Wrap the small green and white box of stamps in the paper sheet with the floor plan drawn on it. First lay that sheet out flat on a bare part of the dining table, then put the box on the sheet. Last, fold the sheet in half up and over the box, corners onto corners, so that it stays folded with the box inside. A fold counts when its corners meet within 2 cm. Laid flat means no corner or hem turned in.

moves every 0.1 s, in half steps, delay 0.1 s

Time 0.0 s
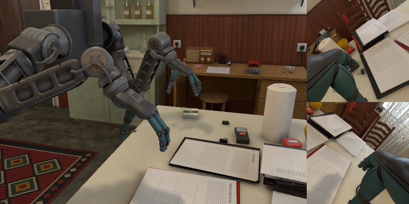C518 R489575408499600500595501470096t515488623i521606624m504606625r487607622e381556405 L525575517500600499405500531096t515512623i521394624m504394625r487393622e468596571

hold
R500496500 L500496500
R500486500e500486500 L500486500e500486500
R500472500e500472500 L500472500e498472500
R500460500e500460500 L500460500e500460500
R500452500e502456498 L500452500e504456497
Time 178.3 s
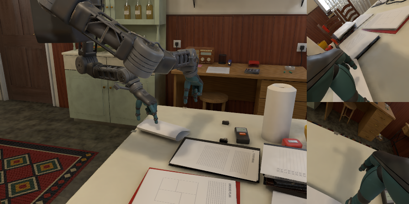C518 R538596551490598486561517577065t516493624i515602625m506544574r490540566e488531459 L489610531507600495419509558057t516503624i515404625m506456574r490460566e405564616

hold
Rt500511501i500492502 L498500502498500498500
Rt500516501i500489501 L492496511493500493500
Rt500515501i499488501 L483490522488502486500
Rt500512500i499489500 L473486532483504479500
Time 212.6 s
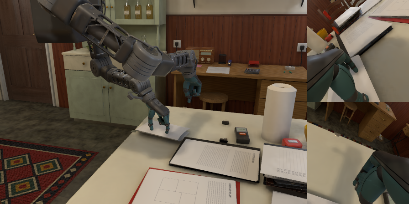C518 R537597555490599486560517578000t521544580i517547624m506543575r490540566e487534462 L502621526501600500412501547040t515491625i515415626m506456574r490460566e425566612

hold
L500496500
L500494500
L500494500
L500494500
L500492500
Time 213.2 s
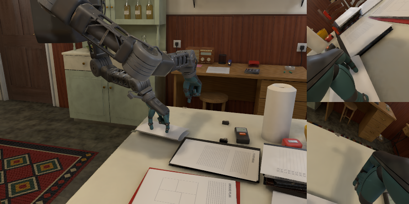C518 R537597555490599486560517578000t521544580i517547624m506543575r490540566e487534462 L502619526501600500412501547040t515491625i515415626m506456574r490460566e425566612

L500492500
L500494500
L500494500
L500494500
L500494500
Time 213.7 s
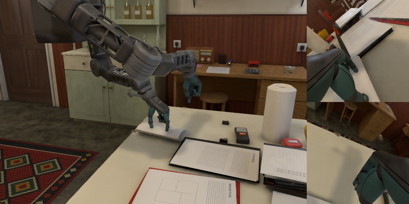C518 R537597555490599486560517578000t521544580i517547624m506543575r490540566e487534462 L502618527501600500412501547040t515491625i515415626m506456574r490460566e425566612

L500494500
L500494500
L502494500
L502492500
L500492500
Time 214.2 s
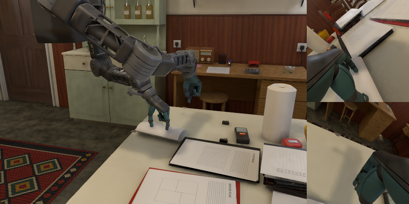C518 R537597555490599486560517578000t521544580i517547624m506543575r490540566e487534462 L502616527501600500412501547040t515491625i515415626m506456574r490460566e426566612

L498492500
L497484495
L495474491
L496468489
L495468491
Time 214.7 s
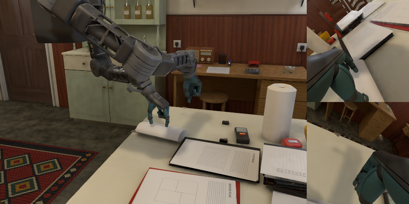C518 R537597555490599486560517578000t521544580i517547624m506543575r490540566e487534462 L501611525501600499412501547040t515491625i515415626m506456574r490460566e426566611

L497474493
L497482493
L499490496
hold
hold
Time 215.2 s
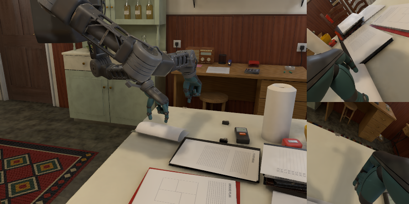C518 R537597555490599486560517578000t521544580i517547624m506543575r490540566e487534462 L500606524501600500412501547040t515491625i515415626m506456574r490460566e426566610

hold
L500504498t500512500i500488500
L501510494502500502500t500522498i500481499
L501514490i500482498
L502518488502498502500
L504520488502498502500
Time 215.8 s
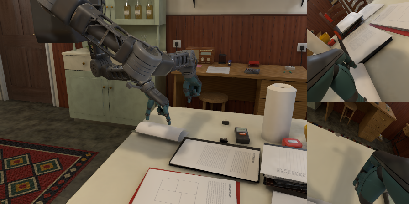C518 R537597555490599486560517578000t521544580i517547624m506543575r490540566e487534462 L501608523500600500412499547070t515511623i515396624m506456574r490460566e426567608

L504520488502500502500
L504518488502500502500
L501520490501500504500
L501518494
L503518496
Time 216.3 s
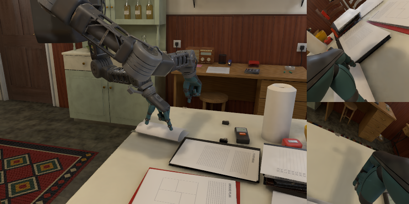C518 R537597555490599486560517578000t521544580i517547624m506543575r490540566e487534462 L501614520496600502412496547072t515513623i515395624m506456574r490460566e428567605

L502516500
L500516500
L500516502
L500516500
L500516502
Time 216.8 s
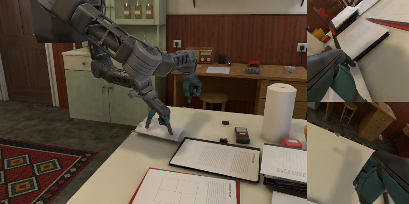C518 R537597555490599486560517578000t521544580i517547624m506543575r490540566e487534462 L501618520497600502412496547072t515513623i515395624m506456574r490460566e428567604

L500514502
L502514502
L502512502
L502510500
L500510502
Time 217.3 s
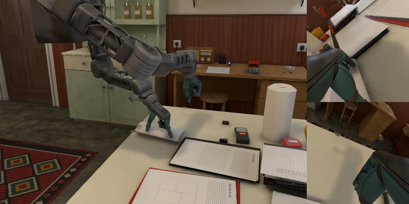C518 R537597555490599486560517578000t521544580i517547624m506543575r490540566e487534462 L502622520497600502412496547072t515513623i515395624m506456574r490460566e428567604

L500510502
L500510502
L502508500
hold
L500502500
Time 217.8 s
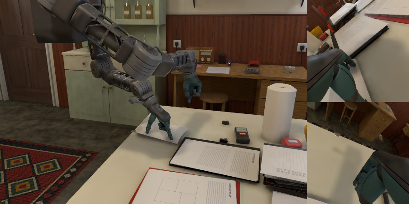C518 R537597555490599486560517578000t521544580i517547624m506543575r490540566e487534462 L502624520497600502412496547072t515513623i515395624m506456574r490460566e428567604

hold
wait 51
L500502500
L500506500
L500506500e506500503
L500506500
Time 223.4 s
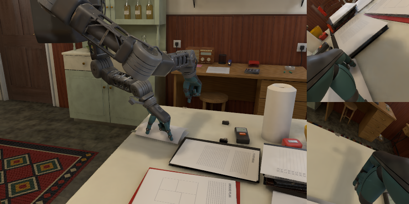C518 R537597555490599486560517578000t521544580i517547624m506543575r490540566e487534462 L502625520497600502412496547072t515513623i515394624m506456574r490460566e428567605

hold
hold
hold
L500502500
hold
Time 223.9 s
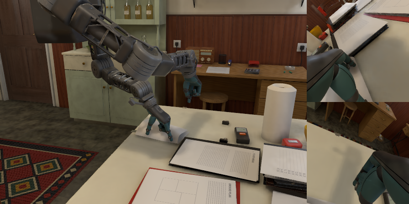C518 R537597555490599486560517578000t521544580i517547624m506543575r490540566e487534462 L502626520497600502412496547072t515513623i515394624m506456574r490460566e428567605

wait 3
Li501500500
hold
L500500500500500500500
L500500502500500498500
L500500502498500498500
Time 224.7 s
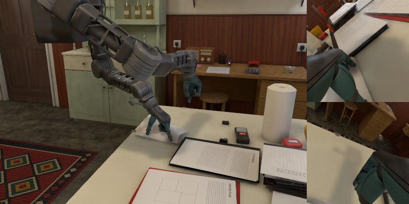C518 R537597555490599486560517578000t521544580i517547624m506543575r490540566e487534462 L502626520497600502412497547071t515513623i516396624m506456574r490460566e428567605

L500498502498500498500i500498499
L500494502
L500492502i499497499
L502494500i499497499
L502494500
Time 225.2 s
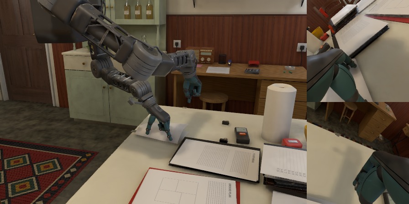C518 R537597555490599486560517578000t521544580i517547624m506543575r490540566e487534462 L502625521498600501412498547071t515513623i515396624m506456574r490460566e428567606

L502492500
L500492502
L500492502
L500492500
L502492500
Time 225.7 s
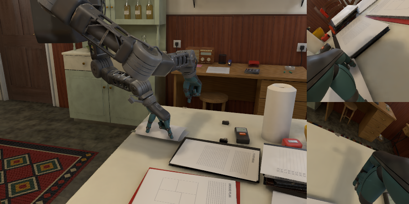C518 R537597555490599486560517578000t521544580i517547624m506543575r490540566e487534462 L502623521499600501412498547072t515513623i515395624m506456574r490460566e428567606

L502490500
L500490502
L500492502
L500492500
L502490500
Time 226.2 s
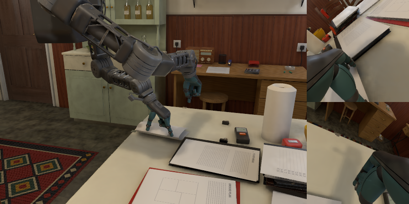C518 R537597555490599486560517578000t521544580i517547624m506543575r490540566e487534462 L502620521498600501412498547072t515513623i515395624m506456574r490460566e428567606

L502488500
L500488502
L500488502
L500488502
L502484500
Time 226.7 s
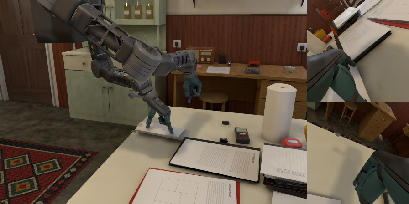C518 R537597555490599486560517578000t521544580i517547624m506543575r490540566e487534462 L502617522498600501412498547072t515513623i515395624m506456574r490460566e428567607

L502476500
L500470500
L500464500
L500464500
L502470500
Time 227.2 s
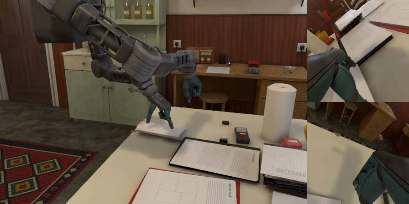C518 R537597555490599486560517578000t521544580i517547624m506543575r490540566e487534462 L502610522499600501412498547072t515513623i515395624m506456574r490460566e428567607

L500482500
L500492500
hold
hold
hold
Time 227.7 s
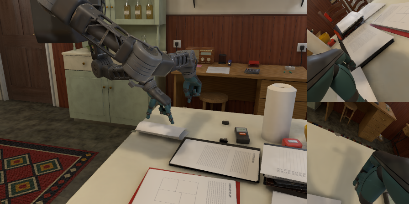C518 R537597555490599486560517578000t521544580i517547624m506543575r490540566e487534462 L503606522498600501412498547072t515513623i515395624m506456574r490460566e428567607

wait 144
R500490484502500498500 L491494517e507496531
R499478464507500497500 L482488538498502498500e500494553
R499468441509500493500 L475482561e482490568
R495460426511500492500 L465478574500504500500e468486576
R492456418511500492500 L464474581500504500500
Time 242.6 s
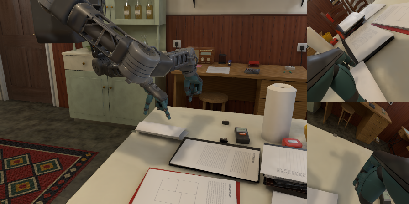C518 R537591543494600492561509579000t521544580i517547624m506543575r490540566e484532448 L497603533500600500412500548072t515513623i515395624m506456574r490460566e425564621

R490458418511500492500 L465474586500504500500
R478466420509506493500 L469476588500504500500
R465472422507512495500 L473478589500504500500
R452482426504518499500 L480480590
R444488429502522500500 L488484591
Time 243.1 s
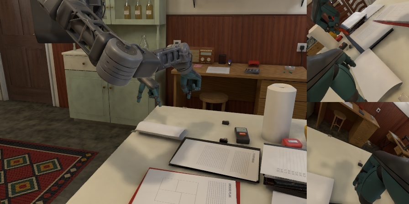C518 R530582522500600500567500574000t521544580i517547624m506543575r490540566e470528425 L489596557500600500414500551072t515513623i515395624m506456574r490460566e416554644

R439494432500522500500 L492486594
R437496436500522500500e440472440 L494486592
R437498436500522502500 L497490574
R437496434500522502500 L498492552
R435496432500524500500 L500496526
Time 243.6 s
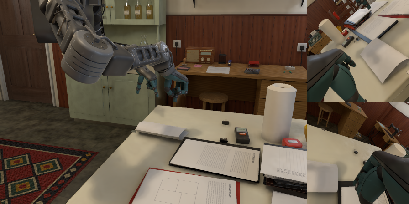C518 R514580505500600500581500558000t521544580i517547624m506543575r490540566e453520409 L488593578500600500414500551072t515513623i515395624m506456574r490460566e412537663

R437496436500522500500
R449498448500518502500
R465498464500512502500
R482498483500506500500
hold
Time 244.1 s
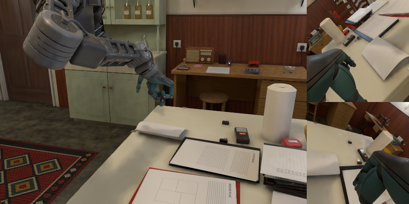C518 R502580493500600500589500546000t521544580i517547624m506543575r490540566e441511401 L488593579500600500414500551072t515513623i515395624m506456574r490460566e413536664

hold
hold
hold
hold
hold
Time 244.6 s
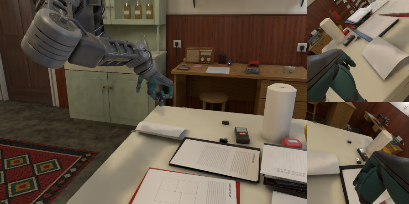C518 R502580493500600500589500546000t521544580i517547624m506543575r490540566e441511401 L488593579500600500414500551072t515513623i515395624m506456574r490460566e413536664

hold
hold
hold
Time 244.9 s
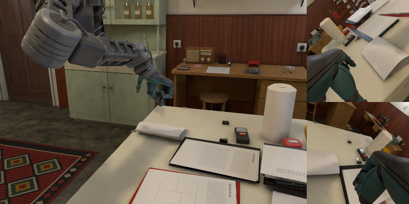C518 R502580493500600500589500546000t521544580i517547624m506543575r490540566e441511401 L488593579500600500414500551072t515513623i515395624m506456574r490460566e413536664

hold
hold
hold
hold
hold
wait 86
done
